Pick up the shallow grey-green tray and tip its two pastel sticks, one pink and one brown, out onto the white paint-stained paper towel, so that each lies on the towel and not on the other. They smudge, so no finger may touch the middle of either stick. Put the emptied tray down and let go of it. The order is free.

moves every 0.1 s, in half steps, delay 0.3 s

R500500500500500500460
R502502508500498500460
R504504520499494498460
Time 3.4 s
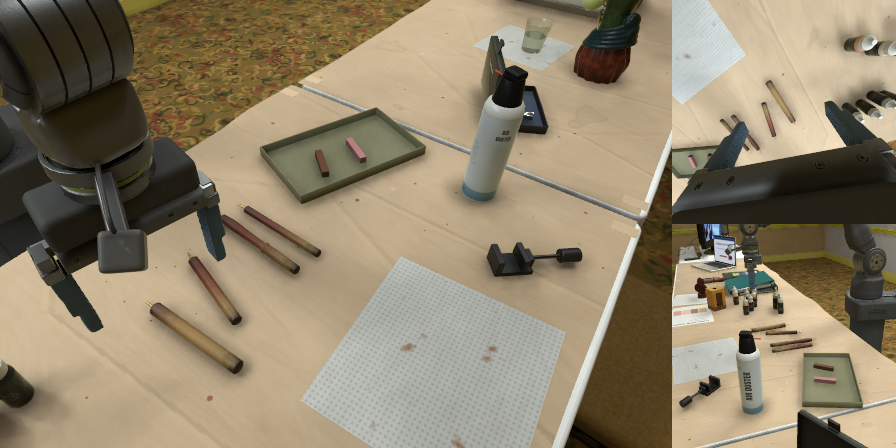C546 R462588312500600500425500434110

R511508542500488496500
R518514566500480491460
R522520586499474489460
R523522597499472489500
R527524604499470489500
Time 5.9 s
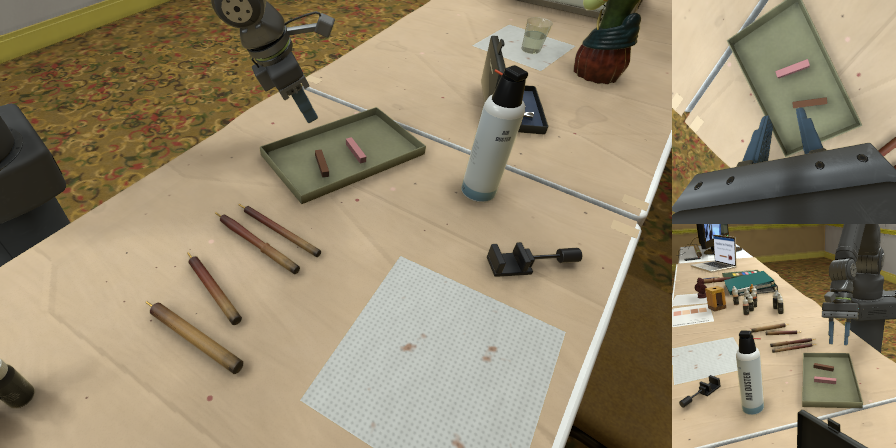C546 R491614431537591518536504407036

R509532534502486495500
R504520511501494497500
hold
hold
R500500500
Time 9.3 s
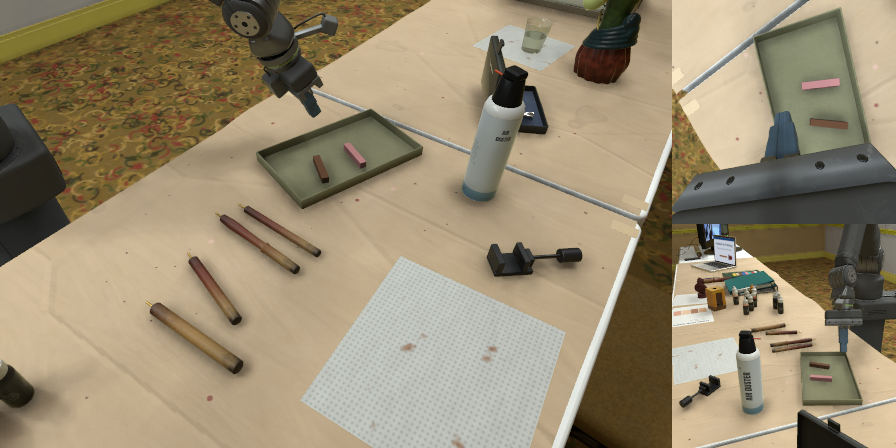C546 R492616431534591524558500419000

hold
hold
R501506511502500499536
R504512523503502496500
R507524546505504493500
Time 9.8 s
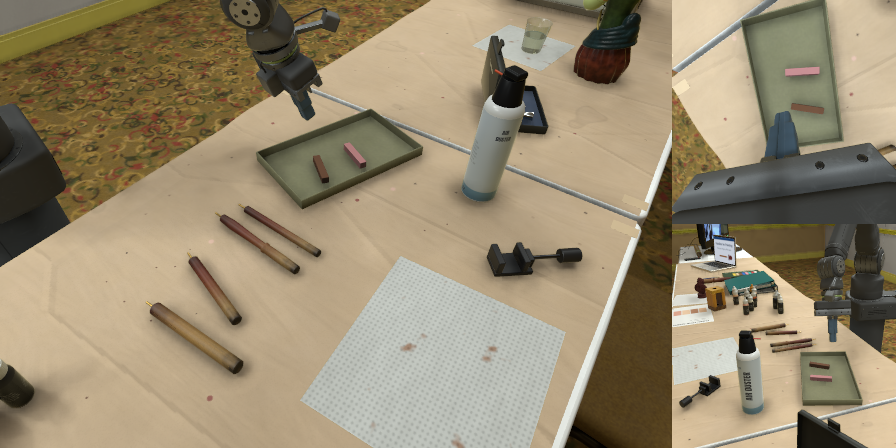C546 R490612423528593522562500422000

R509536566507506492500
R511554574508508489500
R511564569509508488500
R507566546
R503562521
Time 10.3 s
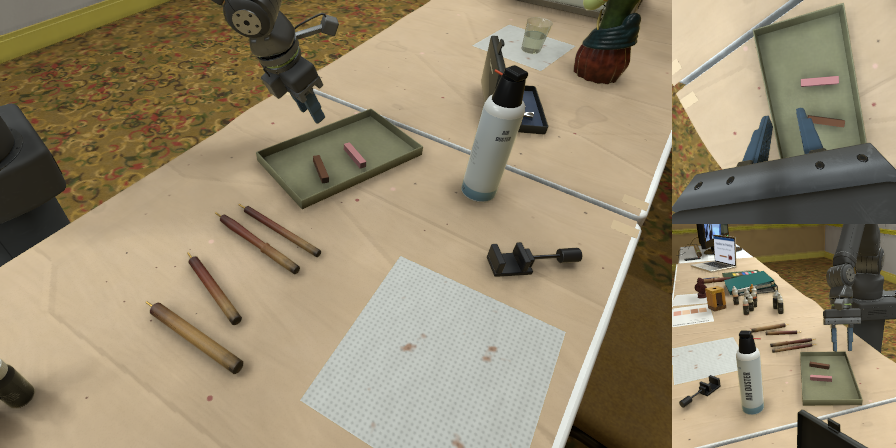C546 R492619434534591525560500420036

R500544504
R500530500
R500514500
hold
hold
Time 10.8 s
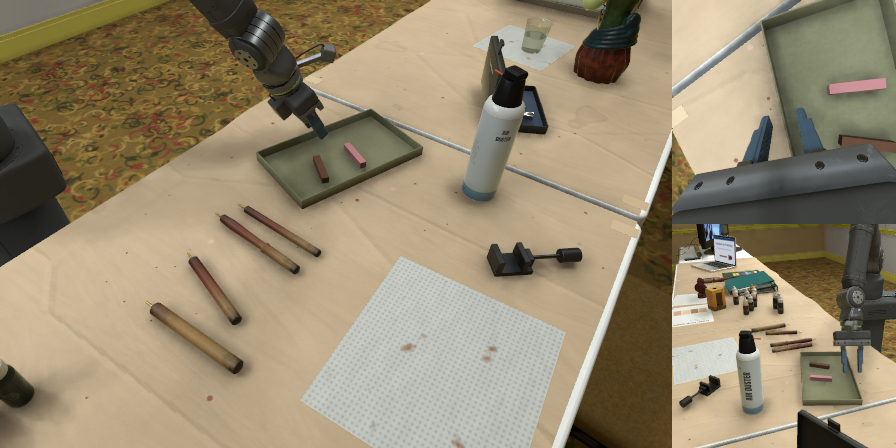C546 R493634443538588527557500418036

hold
R500500500500500500464
hold
hold
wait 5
R500492500
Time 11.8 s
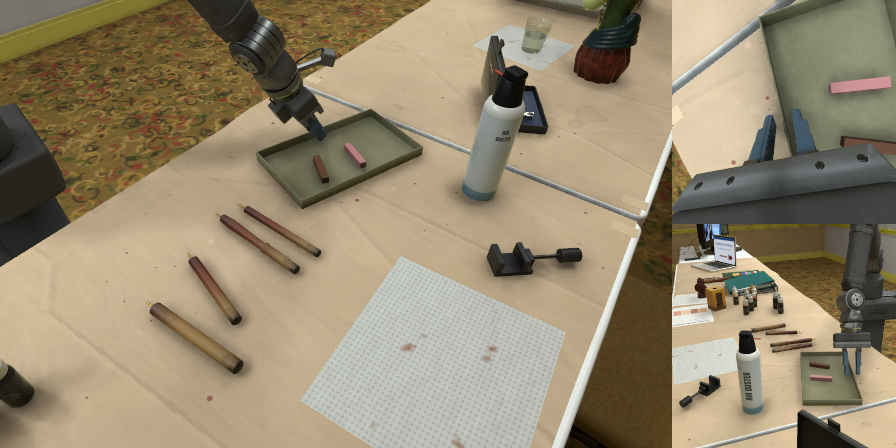C546 R493635443538588527557500418015

R500482500
R499462494
R497438481
R489428460498498501500
R484432433494492506500
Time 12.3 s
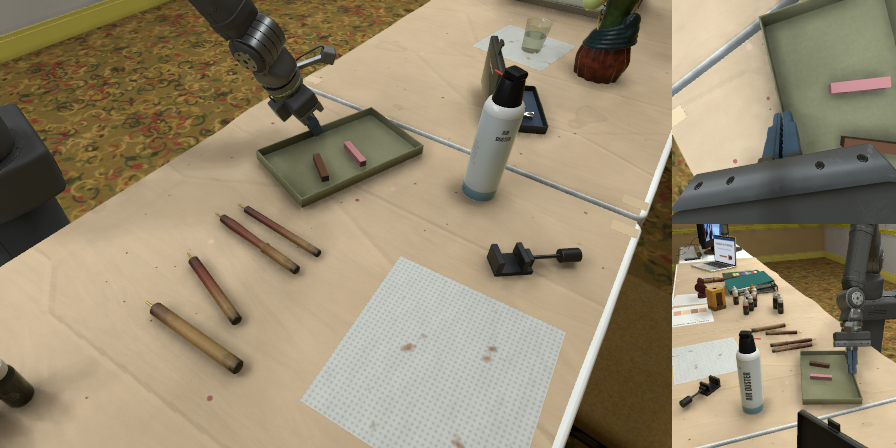C546 R493633443538588527557500418002

R482440414490488510500
R482450405488484516500
R485454401484482520500
R491458400480480522500
R494462403478480521500
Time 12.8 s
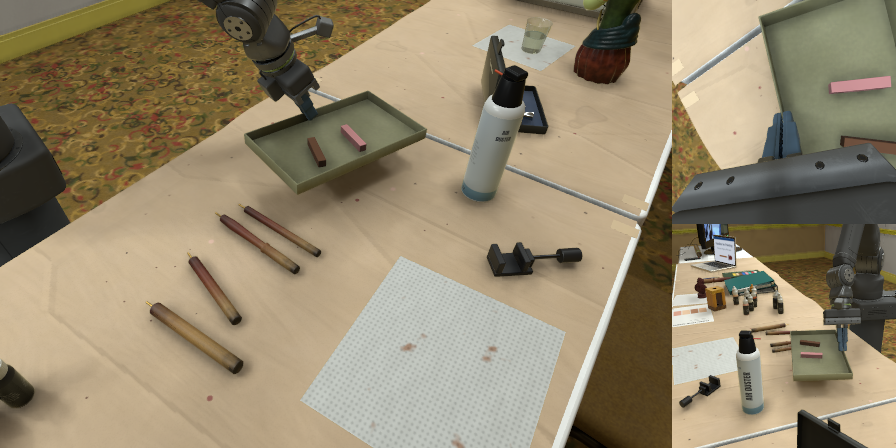C546 R490617430533591526561500421002

R498464401475478521500
R502466403475478521500
R508468407475480521500
R515468407474478519500
R519470410473478517500
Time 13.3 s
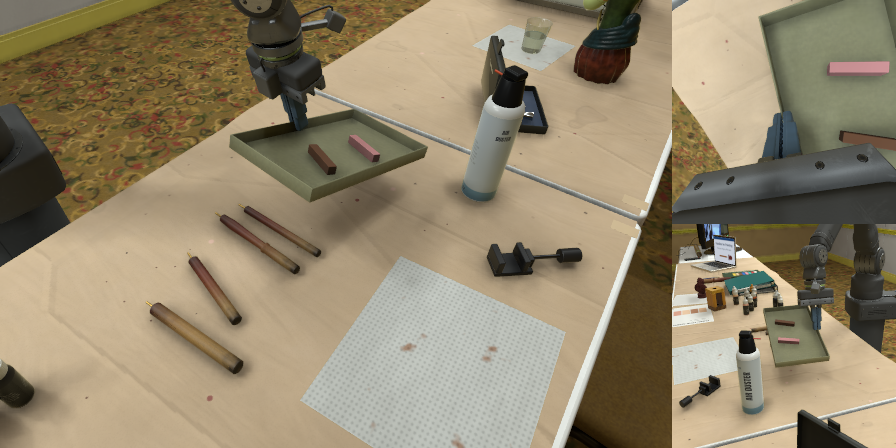C546 R488605404512598513575500433002

R524470407473478517500
R529472411472480515500
R533476411471478514500
R540482412470478512500
R546490413470478512500
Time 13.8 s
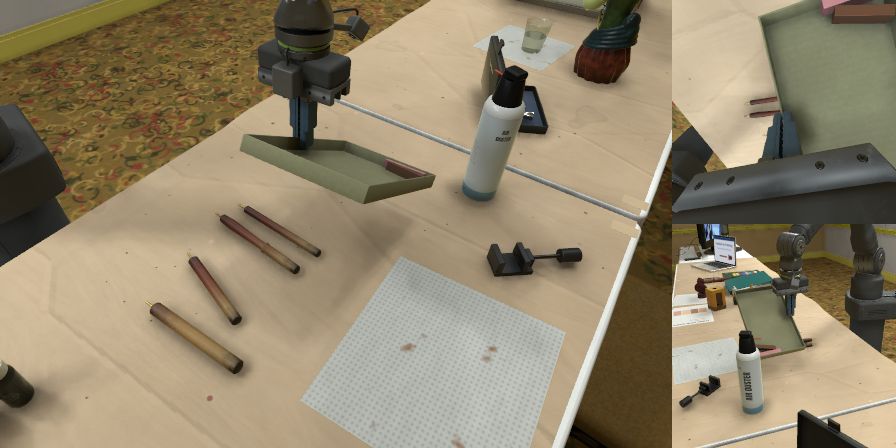C546 R492597379494599491586500449002

R551498415470478512500
R554502416469478510500
R558508418468478508500
R559512424470478507500
R556516435473480506500
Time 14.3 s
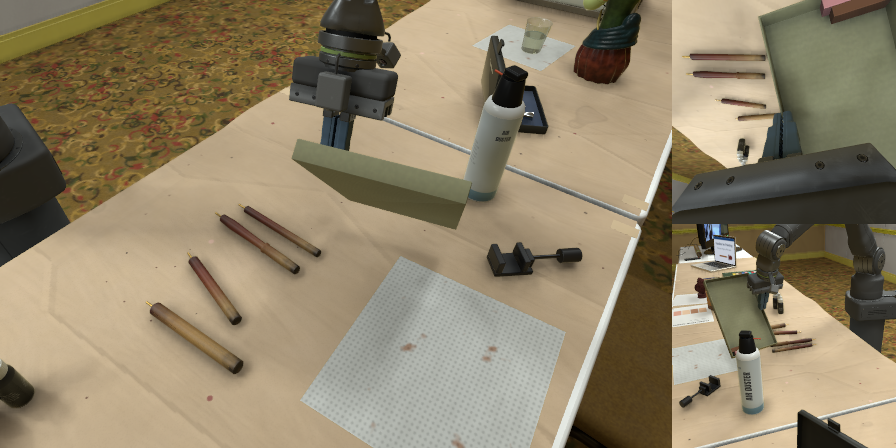C546 R502592356486592463594500466002

R547516449479484503500
R535514467485488501500
R521508484491494500500
hold
R503502501499498498500
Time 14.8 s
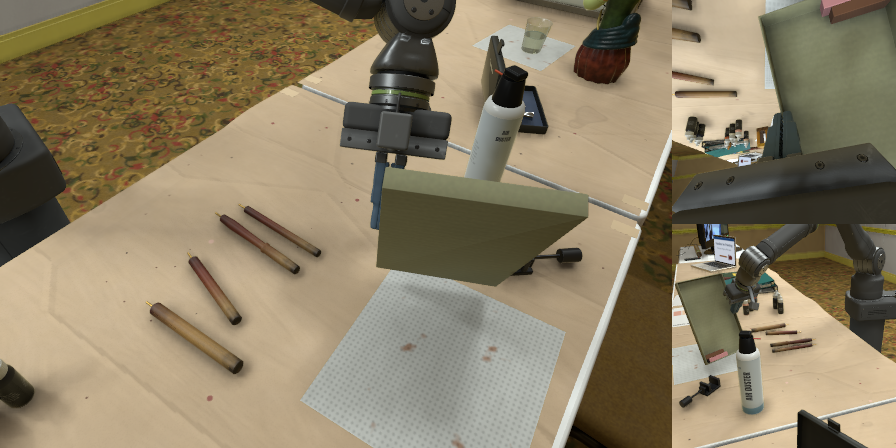C546 R516595337489579440598501483002

hold
R500500500
R500498500497500499500
R499498498494500501500
R499500498485500501500
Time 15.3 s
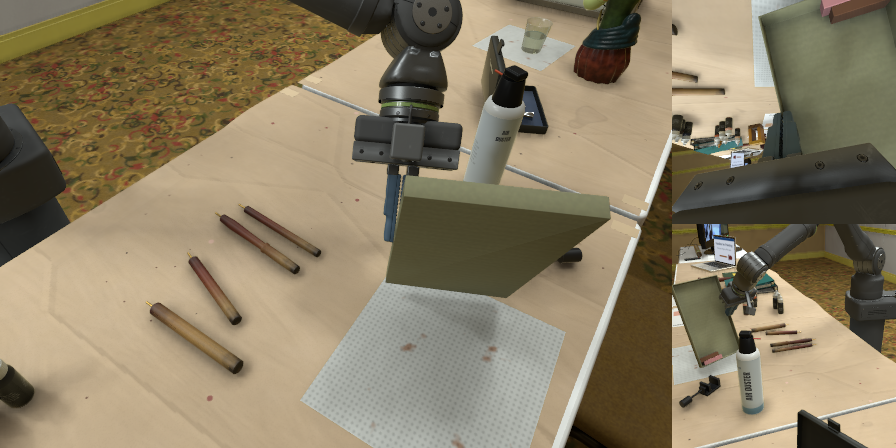C546 R519596335491576436599500486002

R500502496476500502500
R500508496468500504500
R499516494466500505500
R500518496464500506500
R499516494463500507500
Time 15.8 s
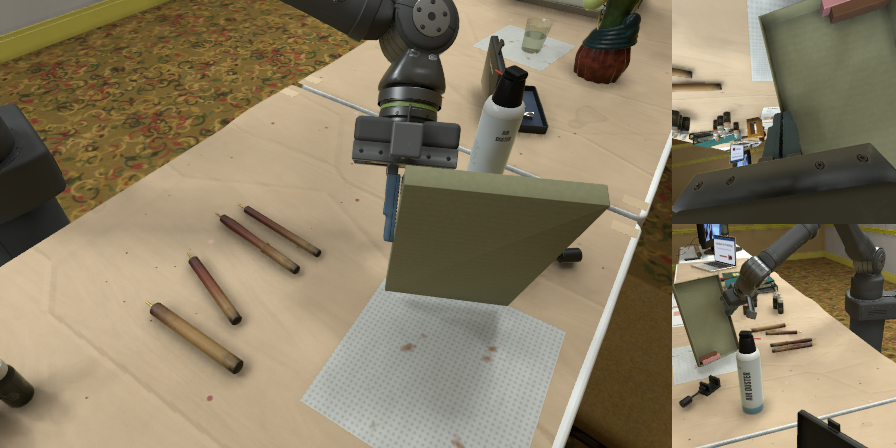C546 R519596334490569428599499486002

R499512494464500506500
R500506491465500503500
R498504483468500504500
R496504477471500505500
R496506472471500505500
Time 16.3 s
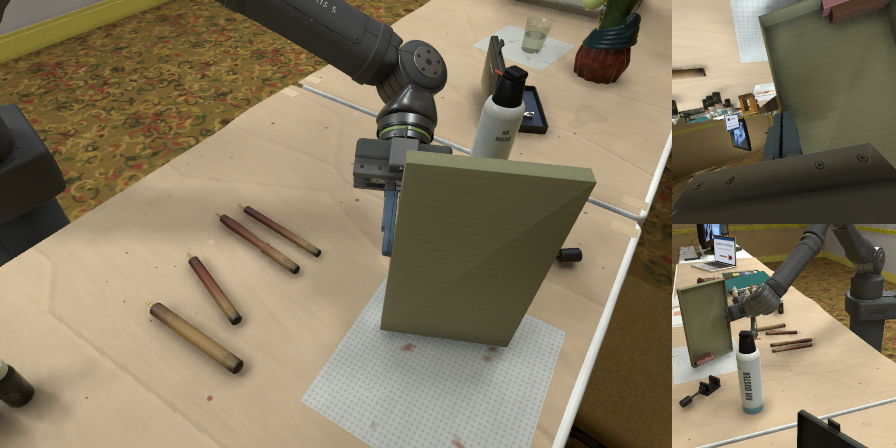C546 R519600332487542410599500486002

R496508472471500505500
R495510471471500505500
R494510473471500505500
R494510473471500505500
R495508475471500505500
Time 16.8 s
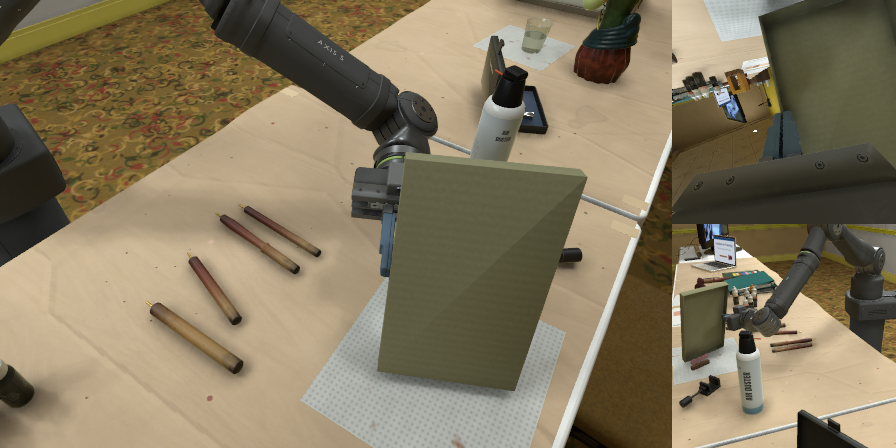C546 R518602326486515402599500486002

R497504479476500502500
R499504487482500501500
R500502496489500501500
hold
hold
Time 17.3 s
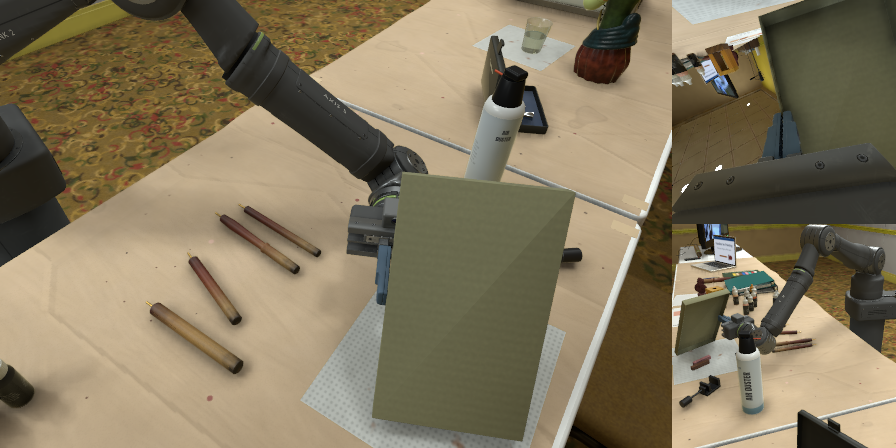C546 R517604320486489402599500486002

R499488498502500499500
R500472500506500499500
R496456502517500498500
R493448508528500496500
R486446517536500494500
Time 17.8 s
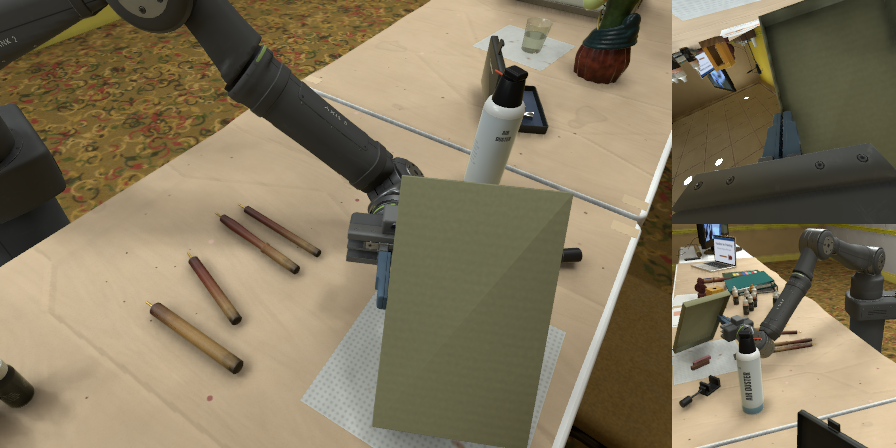C546 R517603319486485402599500486002

R479452525537502493500
R473458533539506492500
R467464543539508492500
R461472553536510491500
R458482560536514491500
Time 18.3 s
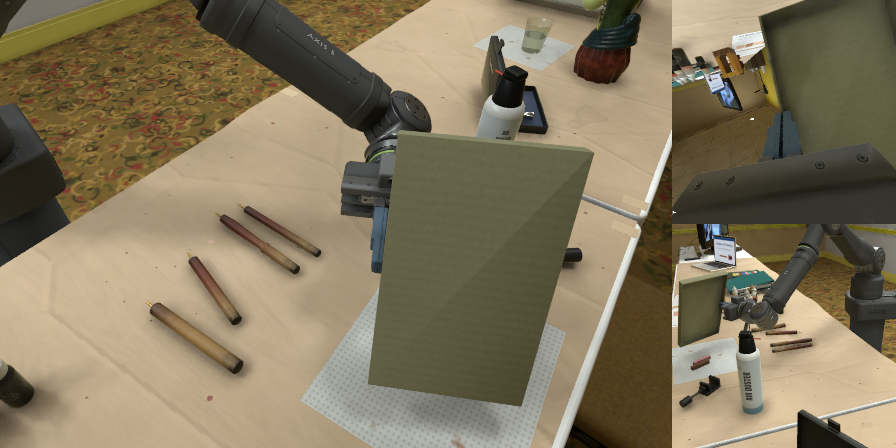C546 R514591322486510402599500486002

R455490568535516492500
R453494576534518491500
R455500580534518491500
R457502583533518489500
R459504587532518487500
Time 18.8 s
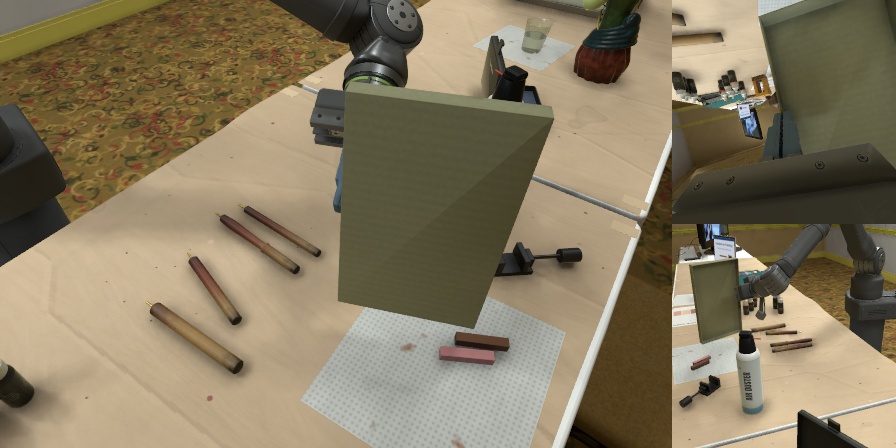C546 R503584337478544413597500475002

R463506591533520486500
R468510591533520486500
R471512593533518484500
R477516595532518483500
R482518592532518483500
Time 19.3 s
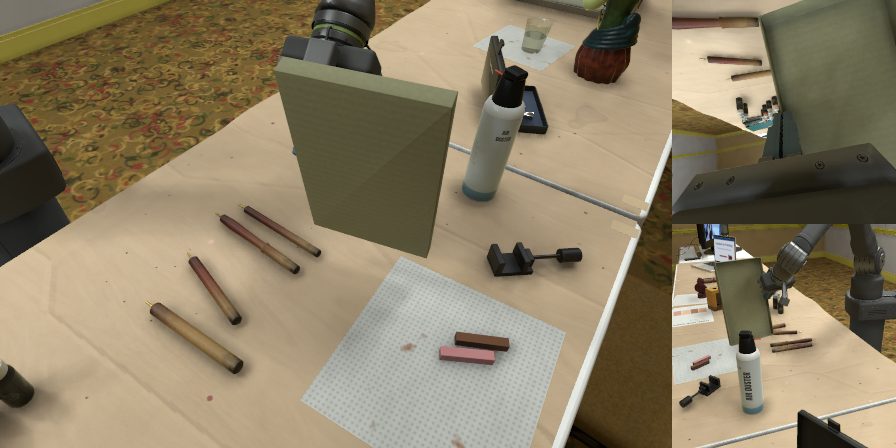C546 R492585359472570434592499460002

R485520597532518483500
R490522594529518482500
R494526597530518479500
R498528597529518477500
R502530599528520476500
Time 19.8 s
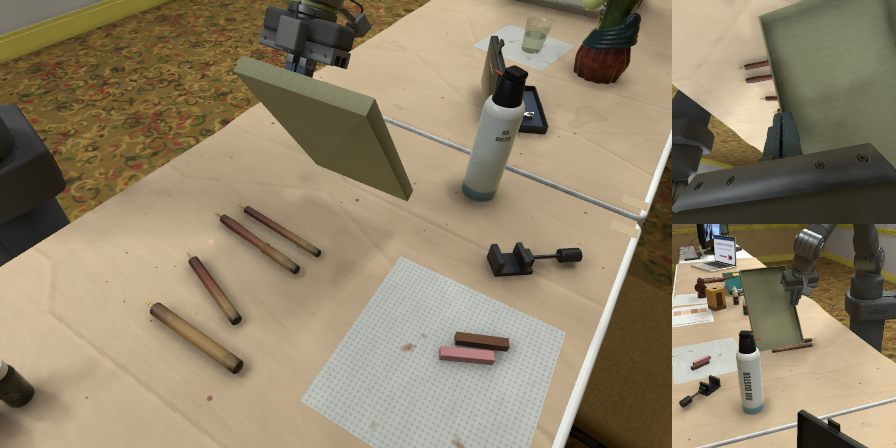C546 R486589384476589462584500446002

R508534598526518477500
R511538594526518477500
R514544593525518475500
R517554584524518473500
R519564576524516473500
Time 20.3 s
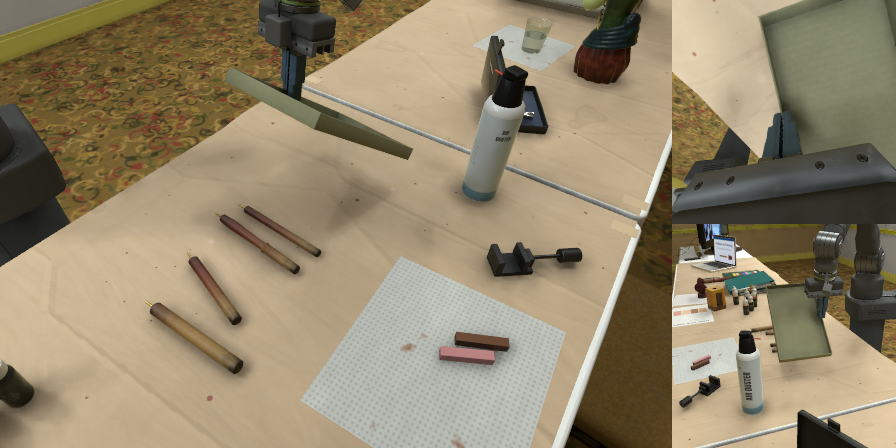C546 R485596411491599489574499433002

R520574566525516470500
R519580560523514471500
R518582549522510470500
R516582541522506470500
R513574527516504475500
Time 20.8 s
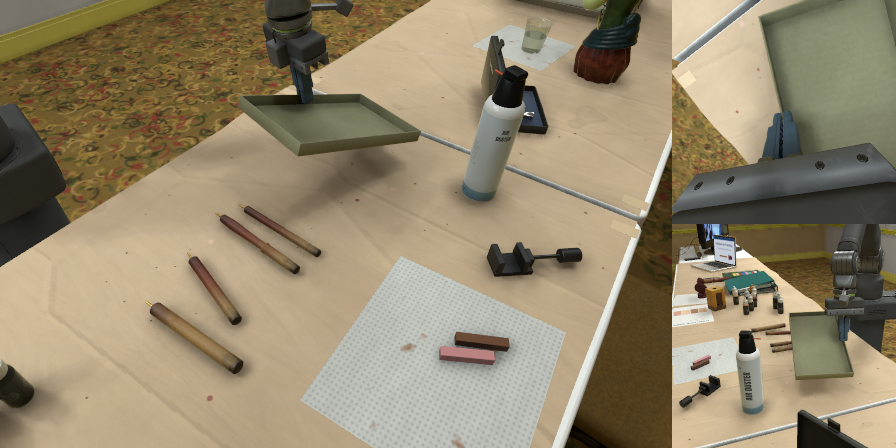C546 R489611433515598512562500422002

R509564513509504484500
R505546504505502493500
R501530502
R500514500
hold
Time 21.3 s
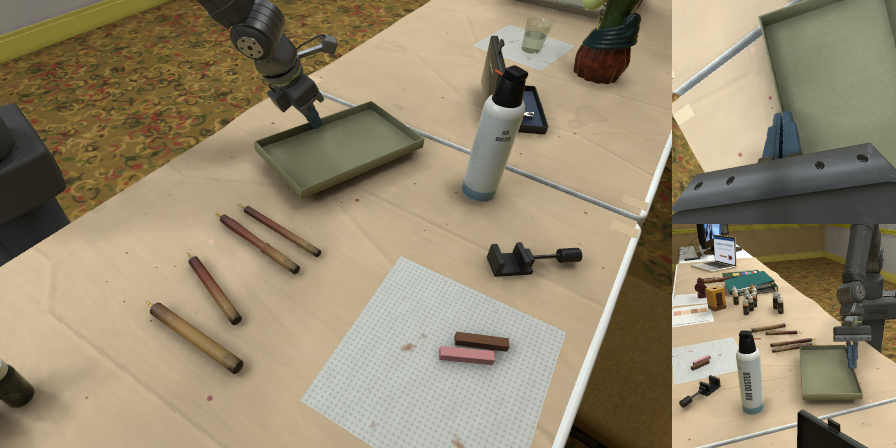C546 R493631442537589526557500418002

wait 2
R500500500500500500540
R500500500500500500540
R500500500500500500540
R500500500500500500540
R500500500500500500540
R500500500500500500523
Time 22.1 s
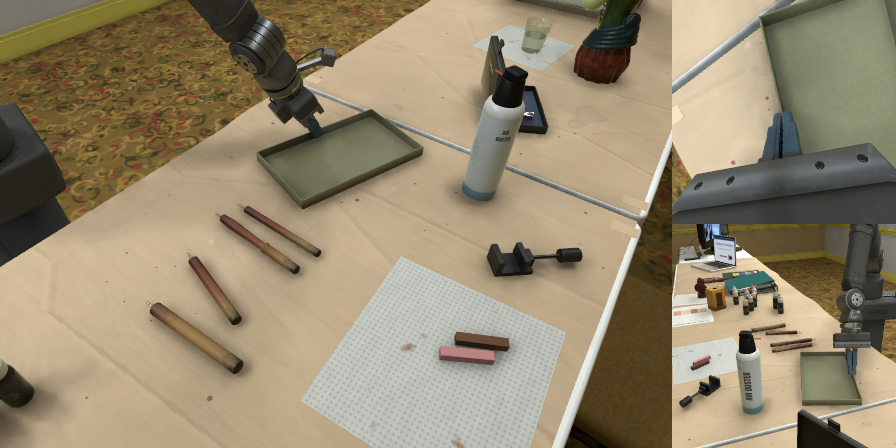C546 R493635443538588527557500418002

hold
hold
hold
hold
R500494500
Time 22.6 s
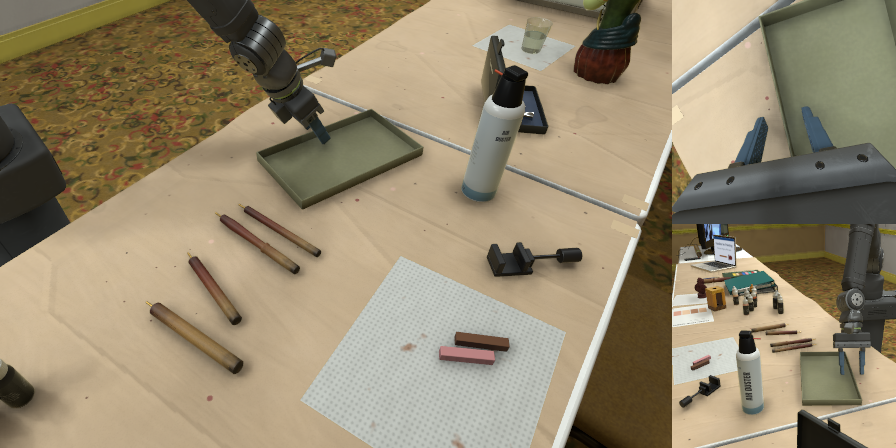C546 R493635443538588527557500418050

R500480500
R497456499
R495430498
R492414493
R485410490
R485422490
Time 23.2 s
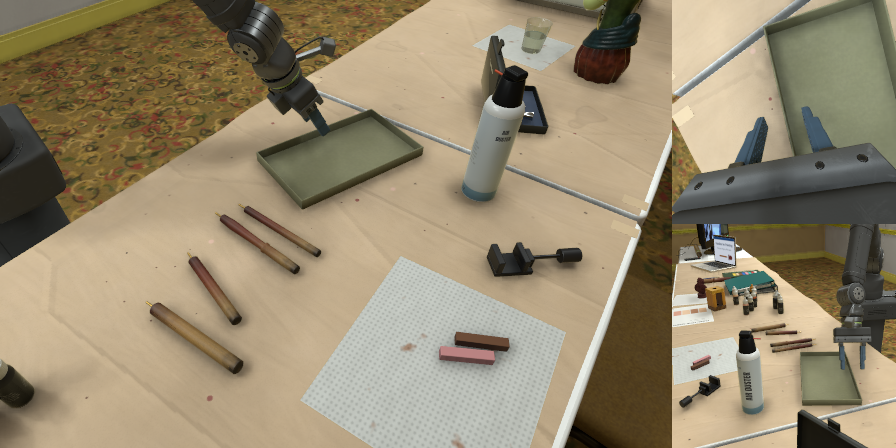C546 R493628442538588527557500418050

R490448494
R495472496
hold
R500498500
hold
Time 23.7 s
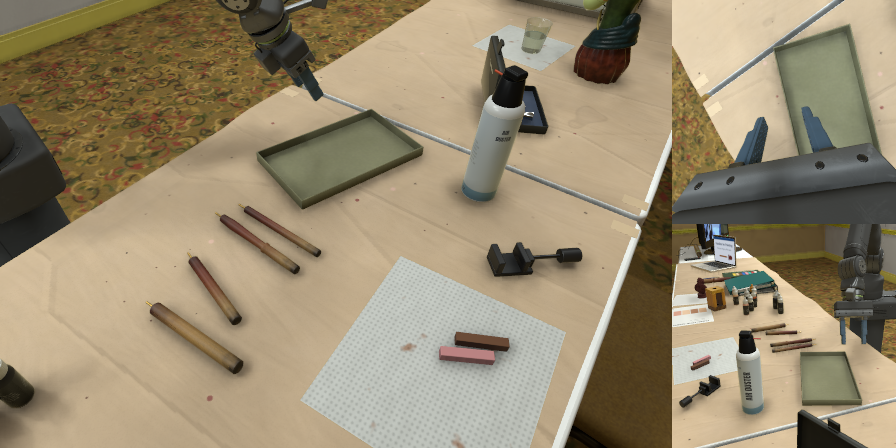C546 R490609440538588527557500418050

hold
hold
hold
hold
hold
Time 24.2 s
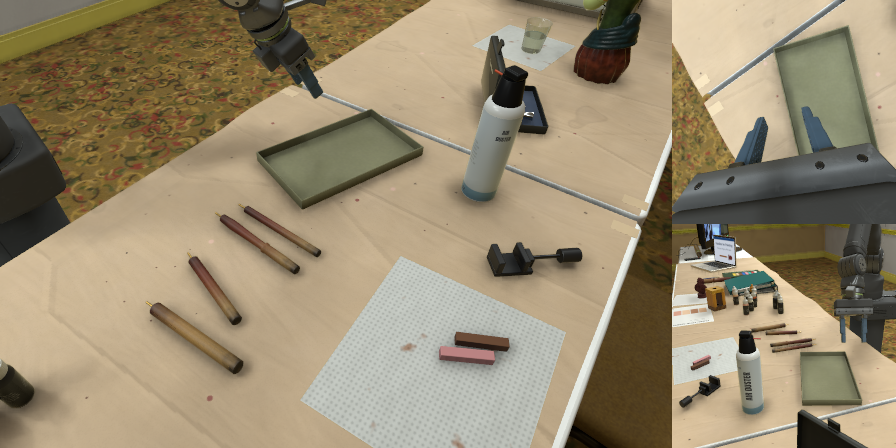C546 R490608440538588527557500418050

hold
hold
hold
hold
hold
